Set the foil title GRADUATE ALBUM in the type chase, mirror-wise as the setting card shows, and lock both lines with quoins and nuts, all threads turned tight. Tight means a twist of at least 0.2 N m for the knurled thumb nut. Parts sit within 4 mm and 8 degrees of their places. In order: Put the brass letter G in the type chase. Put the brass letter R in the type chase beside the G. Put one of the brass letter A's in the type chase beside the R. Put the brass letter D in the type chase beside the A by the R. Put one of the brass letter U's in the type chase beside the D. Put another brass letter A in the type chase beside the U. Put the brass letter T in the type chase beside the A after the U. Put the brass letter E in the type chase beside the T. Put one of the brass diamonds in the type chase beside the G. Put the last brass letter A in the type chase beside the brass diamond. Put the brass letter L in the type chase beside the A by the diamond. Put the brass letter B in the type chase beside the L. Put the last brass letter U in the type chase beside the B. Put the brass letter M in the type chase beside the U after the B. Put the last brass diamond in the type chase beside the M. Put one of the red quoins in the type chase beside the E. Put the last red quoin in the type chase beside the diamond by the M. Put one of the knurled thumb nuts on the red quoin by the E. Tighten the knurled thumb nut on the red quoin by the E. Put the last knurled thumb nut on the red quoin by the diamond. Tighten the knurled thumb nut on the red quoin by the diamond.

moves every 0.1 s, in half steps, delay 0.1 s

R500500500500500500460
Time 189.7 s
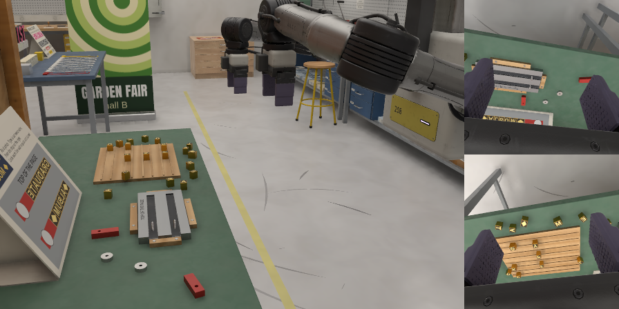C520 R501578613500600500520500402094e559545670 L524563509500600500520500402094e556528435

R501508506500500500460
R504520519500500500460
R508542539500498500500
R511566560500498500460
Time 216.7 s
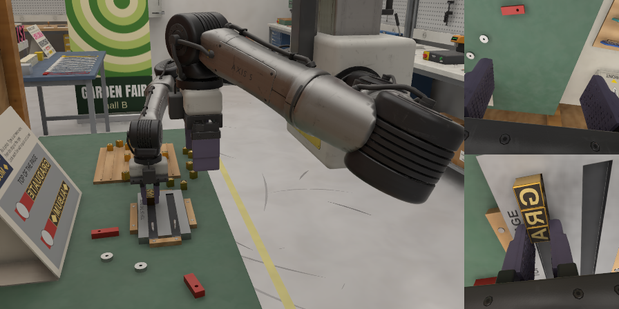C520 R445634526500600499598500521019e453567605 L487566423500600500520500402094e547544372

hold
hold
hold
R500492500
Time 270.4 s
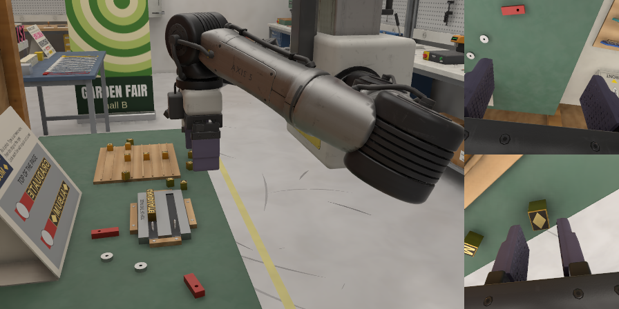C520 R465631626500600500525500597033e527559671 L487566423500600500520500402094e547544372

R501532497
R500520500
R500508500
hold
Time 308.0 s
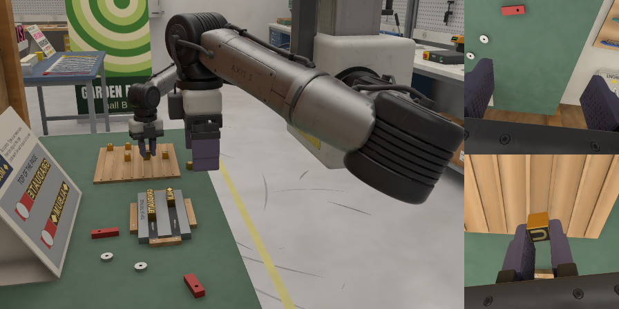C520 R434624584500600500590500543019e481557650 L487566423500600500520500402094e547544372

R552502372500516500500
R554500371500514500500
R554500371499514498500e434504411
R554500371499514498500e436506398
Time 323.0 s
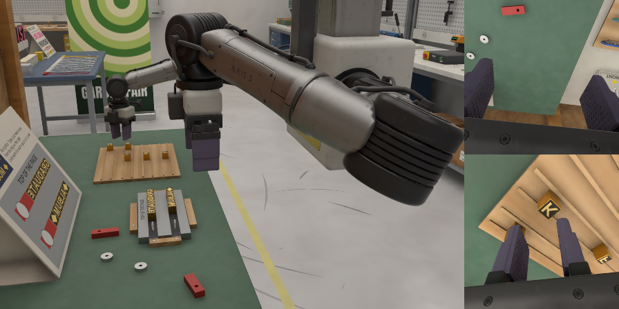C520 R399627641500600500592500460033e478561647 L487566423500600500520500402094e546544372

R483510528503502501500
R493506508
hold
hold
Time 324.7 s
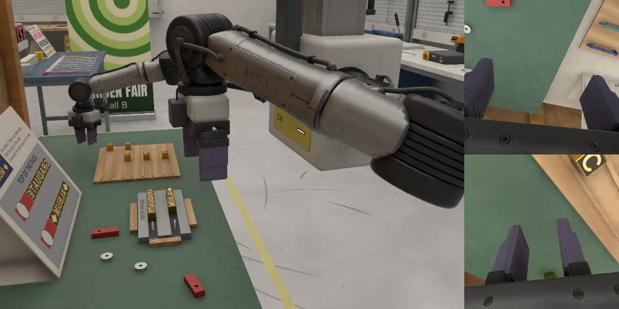C520 R370628623500600501595500470033e450563628 L491566412500600500533500406094e557544369

B500500552
B500500538
B500500520
hold
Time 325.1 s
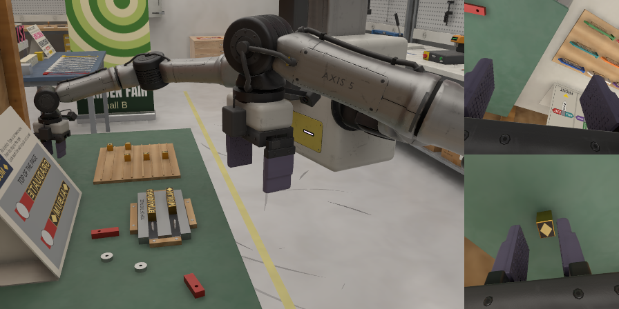C520 R356628593500600501599500485033e434563610 L510566403500600500547500412094e581544372

hold
hold
R499500498
hold
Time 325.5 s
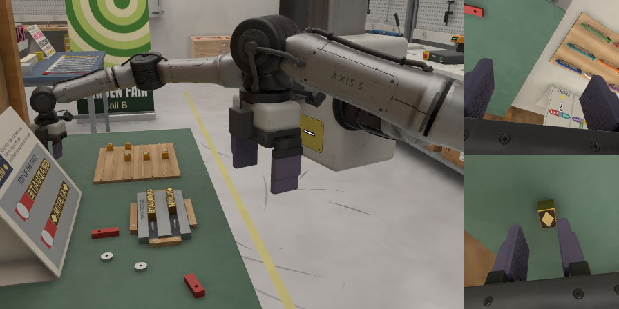C520 R356628592500600501599500486033e434563609 L510566403500600500548500412094e582544372

hold
hold
R503508498
R506518494
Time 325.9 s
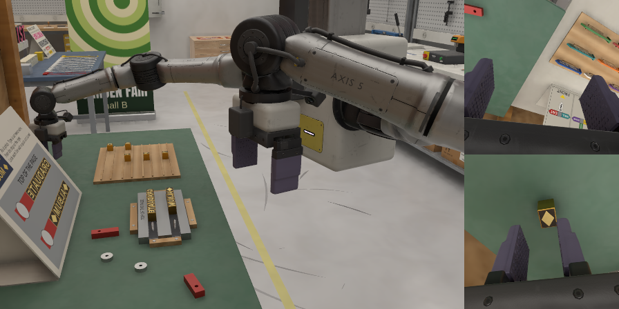C520 R356628592500600501599500486033e433563609 L511566403500600500548500412094e582544372

R508530493
R508540493499500498500
R506536494
R503524496
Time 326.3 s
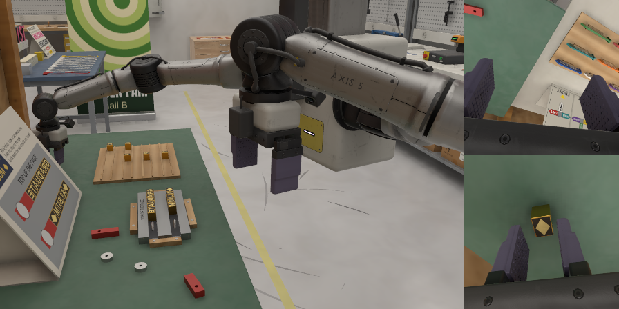C520 R357634590500600500599500486033e433566609 L511566403500600500548500412094e582544372

R500512500
hold
hold
hold
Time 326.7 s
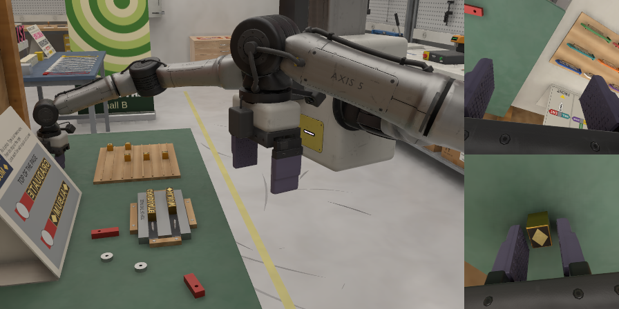C520 R357637590500600500599500486033e433567608 L511566403500600500548500412094e582544372

R500500500500500500477
hold
hold
hold
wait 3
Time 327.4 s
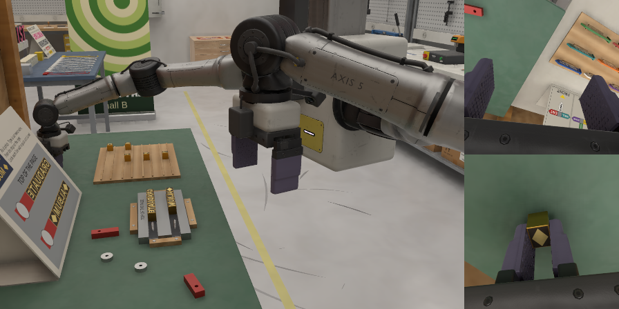C520 R357637590500600500599500486019e433567608 L511566403500600500548500412094e582544372

hold
R500492500
R500476500
R502458499
R508442493500498500500
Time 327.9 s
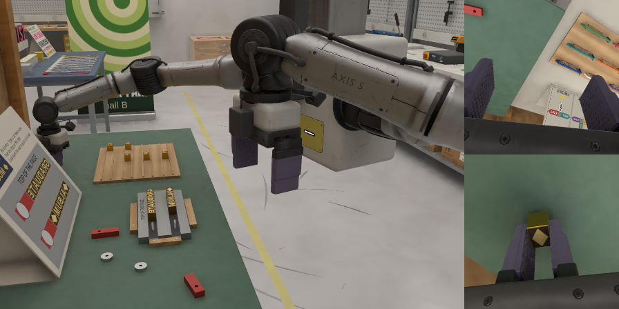C520 R358634590500600500599500486019e434566609 L511566403500600500548500412094e582544372

R530446476
R560464452500496500500e528470551
R588482432500494500500e532476553
R605494421499492498500e526486543
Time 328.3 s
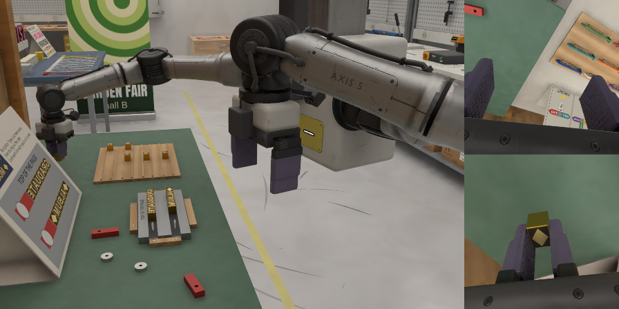C520 R366624583499600501599501489019e437560616 L510566403500600500548500412094e582544372

R611500415499490498500
R610500413499490498500
R611500415499488498500
R611500415499488498500
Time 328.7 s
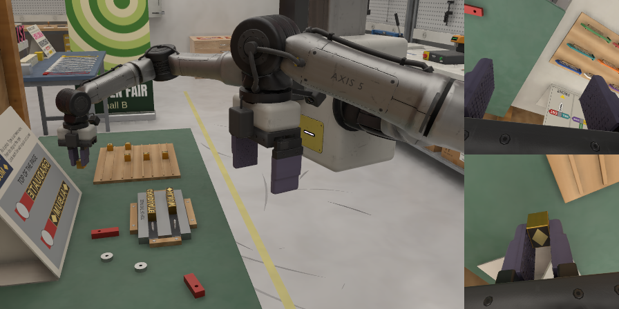C520 R390624565499600500600501496019e442559624 L511566403500600500548500412094e582544372

R608502414499488498500e490500487
R608502414499488498500e483496478
R610500413499488498500
R612500414501488497500
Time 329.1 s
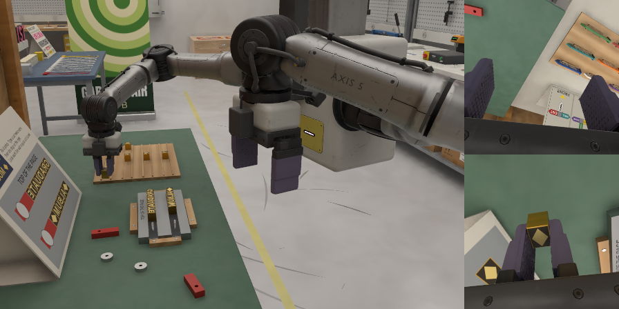C520 R413624546499600500600501505019e441558622 L511566403500600500548500412094e582544372

R610500413501488497500
R609502412499488498500
R610502413499488498500e459510415
R611500415500490500500e458506397
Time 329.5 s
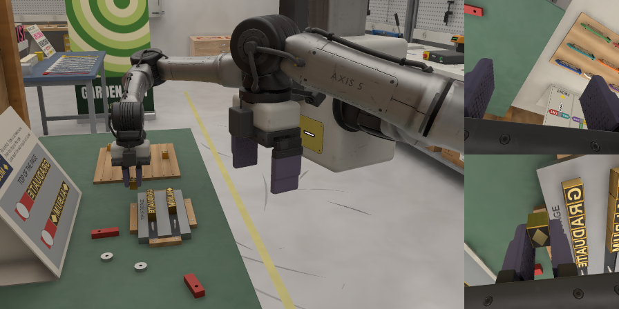C520 R437624528500600500599500513019e434560610 L510566403500600500548500412094e582544372

R605502418500492500500e463508388
R598506425499492498500
R576510444499494498500
R545514466
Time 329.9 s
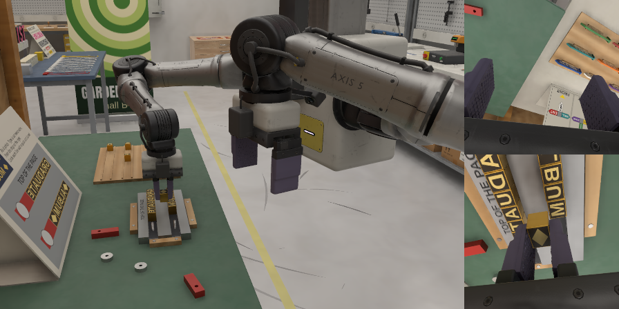C520 R458625511500600500598500520019e426563587 L511566403500600500548500412094e582544372

R521514484
hold
R500502500500498500500
hold
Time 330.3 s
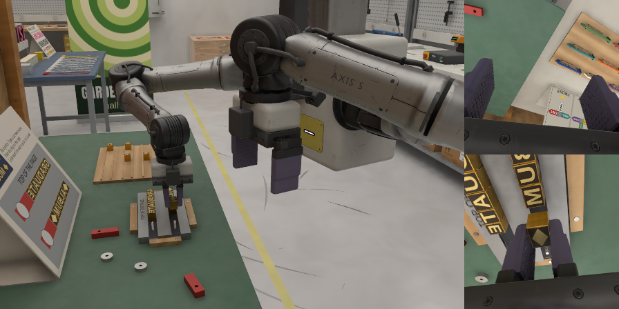C520 R462627508500600500598500520019e425566578 L511566403500600500548500412094e582544372

hold
R499508498
R497516499
R497522499
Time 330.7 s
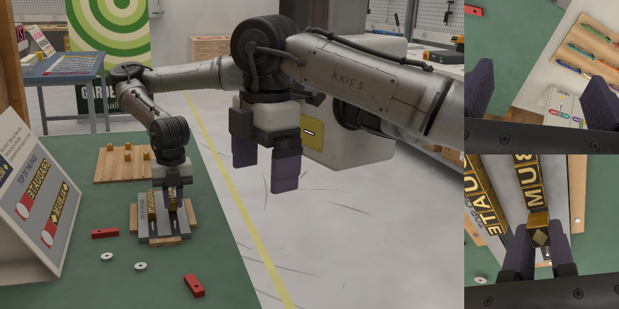C520 R462629507500600500598500521019e425567578 L511566403500600500548500412094e582544372

R500522500
R500518500
R500514500
R499508503
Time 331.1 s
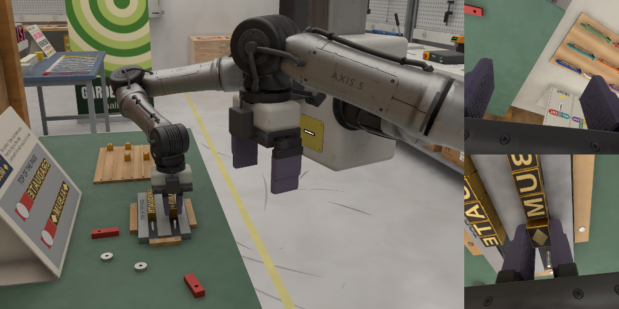C520 R462633507500600500598500521019e425569578 L511566403500600500548500412094e582544372

R500506504
R498502505
R498500505
hold
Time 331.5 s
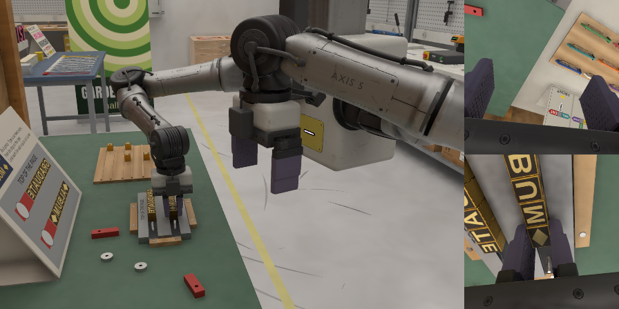C520 R462634508500600500598500521019e425570579 L511566403500600500548500412094e582544372

R499500503
hold
hold
R499500503500500500514
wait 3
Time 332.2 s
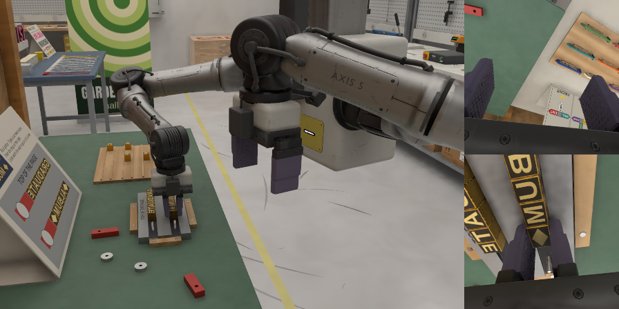C520 R462634508500600499598500521021e425570579 L511566403500600500548500412094e582544372

hold
hold
R499492498
R501478497
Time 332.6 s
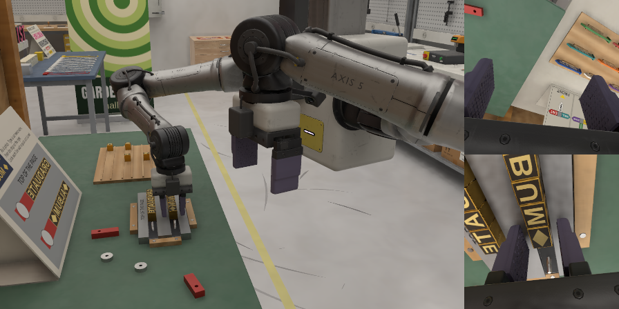C520 R462634508500600500598500521033e425570580 L511566403500600500548500412094e582544372

R507470476500498500500
R517470440502494499500
R526478403500490500500e496490390
R532490381500488500500e505494366
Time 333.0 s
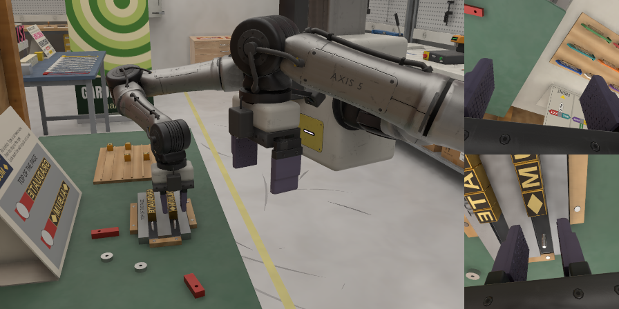C520 R464628500500600500597500524033e424568573 L510566403500600500548500412094e582544372

R536498372500486500500
R537500369500484500500
R539502368500484500500
R537500369499484498500
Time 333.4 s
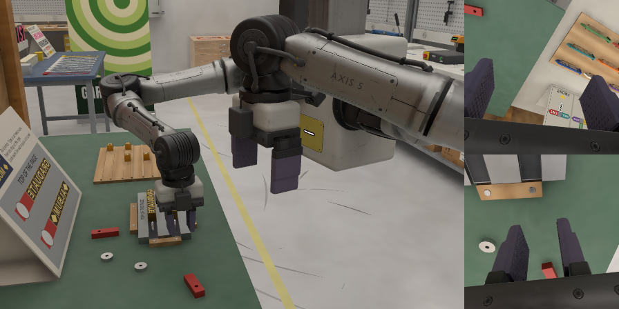C520 R472627472500600501594500534033e427568543 L510566403500600500548500412094e582544372

R535502375497484499500
R532504386498488501500e554502401
R525508410498492501500e548504423
R514512444e532508455
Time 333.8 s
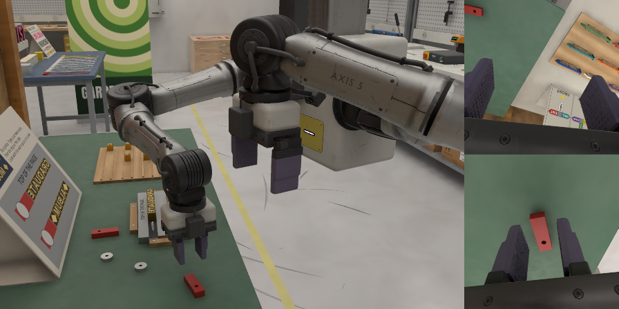C520 R479628446501600501590499543033e438569519 L511566403500600500548500412094e582544372

R506512474500498500500e519508476
R500506491
hold
hold
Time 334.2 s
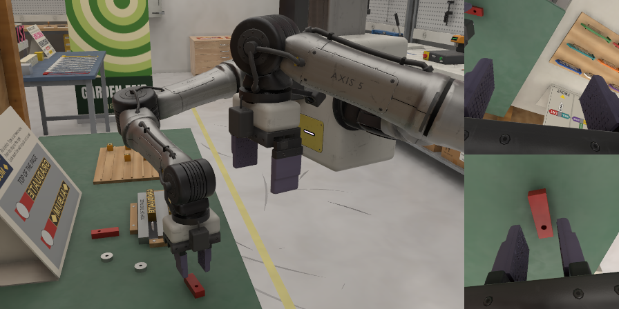C520 R480630441501600501589499545033e443570512 L511566403500600500548500412094e582544372

hold
hold
R500508500
R500518500498500501500
R502530499
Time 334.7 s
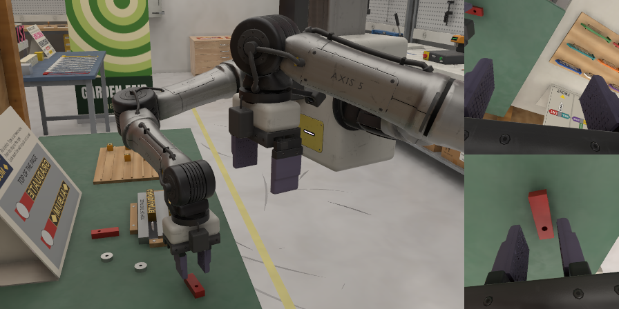C520 R480631441500600501589499545033e443571512 L510566403500600500548500412094e582544372

R503538501
R503534501
R502522499
R502510499
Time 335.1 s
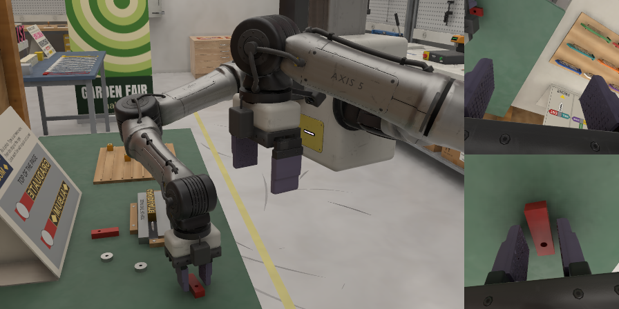C520 R481638441500600500589500545033e444575512 L511566403500600500548500412094e582544372

hold
hold
R500500500498500501477
hold
R500500500500500500500
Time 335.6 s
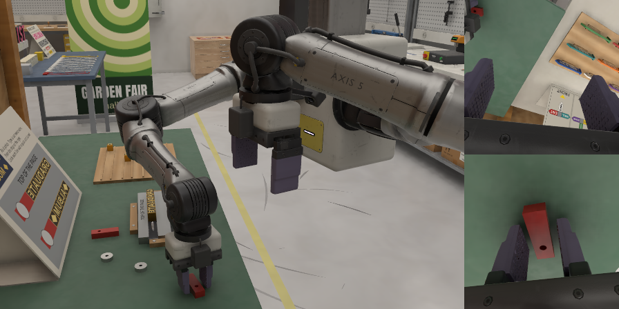C520 R481639440500600500589500545033e444576512 L511566403500600500548500412094e582544372

hold
hold
R500500500
R500496500 L499500503
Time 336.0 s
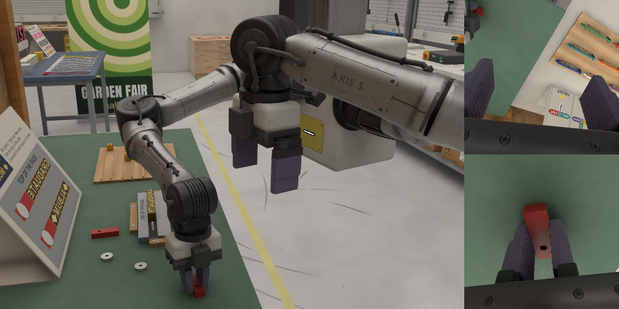C520 R481639440500600500589500545020e444576512 L511566403500600500548500412094e582544372

R500482500 L492500514
R498466501 L481500531
R493448508 L466500558
R487438521500504500500e477458520 L457500575
